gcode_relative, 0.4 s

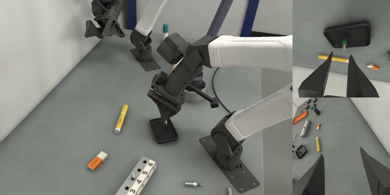R 270 -271 169, 57 70 -44, 67 -70 -25, 75. L 167 125 67, 41 -31 -86, 58 81 -2, 34. Camera 459 650 613, -31 -71 -63, -92 39 0

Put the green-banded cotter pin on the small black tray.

T2 G91 G1 X-19.2 Y9.1 Z50.9 A-1.2 B0.0 C-0.4 S34.4
